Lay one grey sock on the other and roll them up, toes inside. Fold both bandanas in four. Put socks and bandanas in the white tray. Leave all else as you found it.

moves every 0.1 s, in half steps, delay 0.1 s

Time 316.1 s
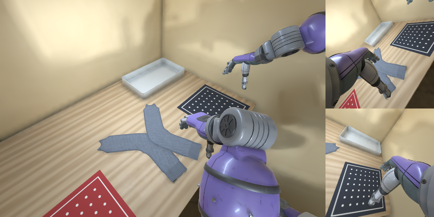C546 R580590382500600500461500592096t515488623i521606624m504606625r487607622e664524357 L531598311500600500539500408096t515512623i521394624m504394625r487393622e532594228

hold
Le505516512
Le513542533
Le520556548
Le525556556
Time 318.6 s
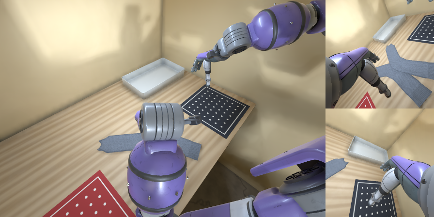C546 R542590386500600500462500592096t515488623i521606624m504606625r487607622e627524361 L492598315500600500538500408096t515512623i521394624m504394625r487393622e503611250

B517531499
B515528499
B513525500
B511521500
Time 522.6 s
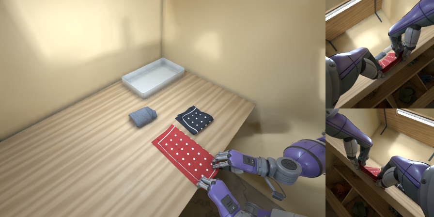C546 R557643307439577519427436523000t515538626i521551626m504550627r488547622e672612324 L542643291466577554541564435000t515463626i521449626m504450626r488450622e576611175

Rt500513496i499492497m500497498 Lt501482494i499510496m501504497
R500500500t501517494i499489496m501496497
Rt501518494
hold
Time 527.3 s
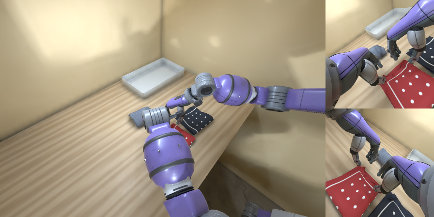C546 R515630354498598479408507539032t515523624i521570625m504571626r488571622e613593353 L497630342520598504549493413031t515476624i521430625m504430625r488430621e524587248

R524498500508508503500 L477500484500492504500
R546496500513516507500i500501500 L457498468501486508500m500499500
R558494499517522510500t500499500e567516510 L441496459503482512500
R562494500519524510500 L430496452503478516500
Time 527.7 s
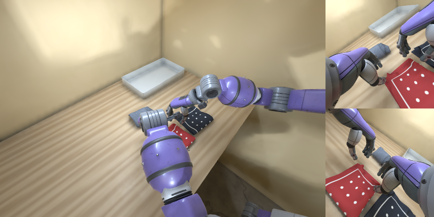C546 R522629355493599486412500547034t515523624i521572625m504572626r487573622e623596354 L490629337515599506556496417035t515478624i521428625m504428625r488428621e522587243

R562496500519524510500 L426496449505476516500e484500454
R562498500519524508500 L424498447505474516500
R560500499519524508500 L424496447503476516500
R560506499519524510500 L426496449503476516500
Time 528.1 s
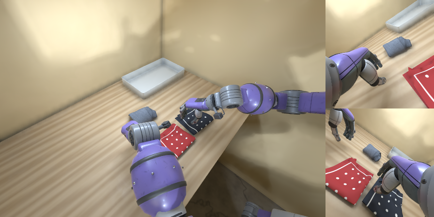C546 R535628355485599503422486561035t515522624i521572625m504572626r487573622e636600353 L474629326501600510570506429035t515478624i521428625m504428625r488428621e520588234

R562512500519524510500 L424496449503476516500
R564516500519524508500 L426498449503476516500
R556518499517522508500 L438498456503480514500
R546520500513518507500 L451498466503484510500
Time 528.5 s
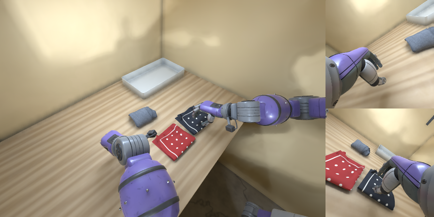C546 R547630356480596519434472570035t515522624i521572625m504572626r487573622e646603350 L459628316489599511579515441035t515478624i521428625m504428625r488428621e519588230

R526514500508510503500 L470498479501490506500
R508504501
hold
hold
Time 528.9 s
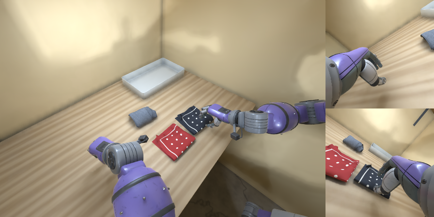C546 R554633356479594527441466574035t515522624i521572625m504572626r487573622e651604347 L452628311483598511583520447035t515478624i521428625m504428625r488428621e519588228

R502514496500496500500e506496505
R507526493500494500500e514496503
R509532493500494500500e516498499
R504528496500494500500
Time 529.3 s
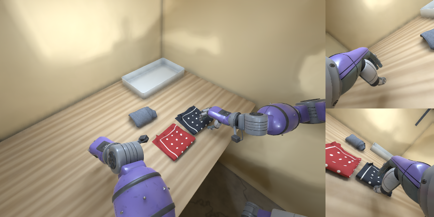C546 R555637355478594526439466572035t515522624i521572625m504572626r487573622e653604348 L452628311483598511583520447035t515478624i521428625m504428625r488428621e519588228

R500526500
R498524504
hold
hold
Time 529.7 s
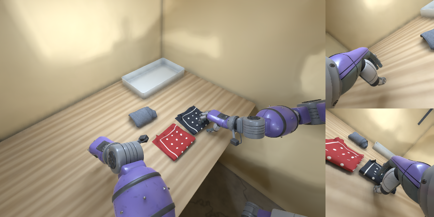C546 R555641355477594525438466571034t515523624i521572625m504572626r487573622e654604347 L452627311483598511583520447035t515478624i521428625m504428625r488428621e519588228

R500504502
Rt500504500i500495500m500494500r500494500
R500506502
Rt500504500i500495500m500494500r500494500
Rt500503501i500495500m500494500r500494500
Ri500495500m500494500r500494500
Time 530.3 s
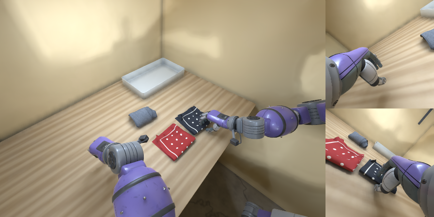C546 R555642356477594525438466571023t515527624i521566626m504565626r487566622e654604347 L452628311483598511583520447035t515478624i521428625m504428625r488428621e519588228

Rt500503500i500494500m500494500r500494500
Rt500505500i500494500m500494500r500494500
Rt500505500i500494500m500494500r500494500
Rt500505500i500494500m500494500r500494500
